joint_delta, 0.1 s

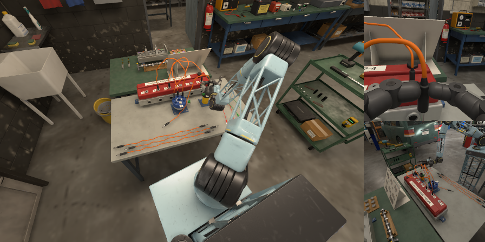R joints 58 59 23 117 -21 -72 74, 737 -444 240, 92 -38 -9, -38 -92 1, 7, tips 0 -16 156, 30 94 177, 0 14 159, -30 95 176. Torso joints 632. Base. Camera 6 170 974, 53 -27 -81, -45 -89 0

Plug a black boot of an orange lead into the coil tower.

R496540495478481455494493t500517491i500500500m500471480r500500500 T499 B500500500
